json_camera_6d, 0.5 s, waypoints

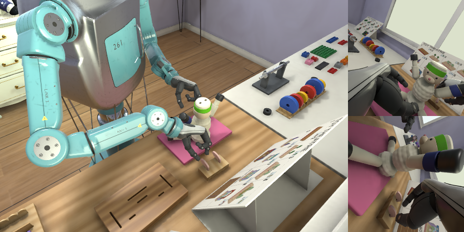R 93 127 806, 36 89 29, 84 -45 32, 11, tips 15 28 124, 15 65 125, 6 44 74. L 60 -43 935, 5 91 -42, -100 5 -2, 27, tips 15 -18 124, 15 -76 125, 7 -43 74. Base. Camera 1460, -2 -73 -68
{"right": {"position": [0.093, 0.127, 0.806], "rotation": [-0.413, -0.127, 0.902, 0.835, -0.447, 0.320], "gripper": 0.011, "thumb": [0.015, 0.028, 0.124], "index": [0.015, 0.065, 0.125], "middle": [0.006, 0.044, 0.074]}, "left": {"position": [0.060, -0.043, 0.935], "rotation": [0.001, -0.422, -0.906, -0.999, 0.045, -0.022], "gripper": 0.027, "thumb": [0.015, -0.018, 0.124], "index": [0.015, -0.076, 0.125], "middle": [0.007, -0.043, 0.074]}, "base": [0.000, 0.000, 0.000]}

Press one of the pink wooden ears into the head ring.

{"right": {"position": [0.111, 0.164, 0.818], "rotation": [-0.424, -0.123, 0.897, 0.828, -0.454, 0.329], "gripper": 0.003, "thumb": [0.015, 0.032, 0.124], "index": [0.016, 0.062, 0.125], "middle": [0.006, 0.044, 0.074]}, "left": {"position": [0.060, -0.044, 0.935], "rotation": [0.001, -0.423, -0.906, -0.999, 0.045, -0.023], "gripper": 0.027, "thumb": [0.015, -0.018, 0.124], "index": [0.015, -0.076, 0.125], "middle": [0.007, -0.043, 0.074]}, "base": [-0.001, 0.000, 0.000]}
